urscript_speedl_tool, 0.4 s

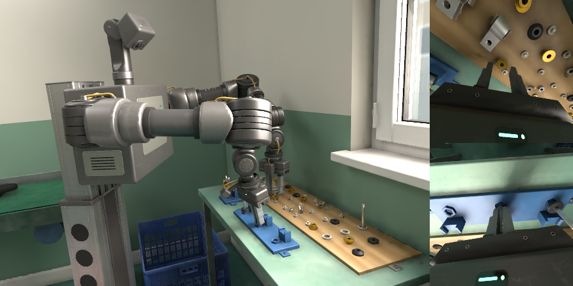R 112 431 892, 19 98 10, -46 0 89, 7. L 207 412 1105, 0 100 0, 74 0 -68, 36. Base. Camera 455, -1 19 98, 100 7 0

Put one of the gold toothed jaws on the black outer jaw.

speedl(in_tool([-0.006, 0.000, -0.029, 0.00, 0.00, 0.00]), a=5) # right
rq_move(255) # right
speedl(in_tool([0.000, 0.000, 0.000, 0.00, 0.00, 0.00]), a=5) # left
rq_move(171) # left
set_base([0.000, 0.000, 0.000])
